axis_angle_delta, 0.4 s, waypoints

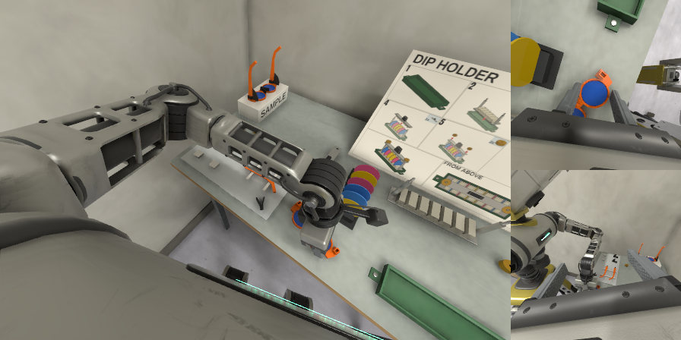R 323 -229 407, 0 98 -21, 97 5 23, 110. L 268 -87 21, -6 -30 -95, -98 21 0, 54. Base. Head 19 54. Camera 109 24 461, 55 19 -81, 33 -94 0

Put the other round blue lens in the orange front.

right position: 0.0 0.0 0.0
left position: 0.0 0.0 0.5; rotation: 0.74 0.67 0.12 0.2; gripper: 5.4
base: 0.0 0.0 0.0
head: 0.0 -0.1
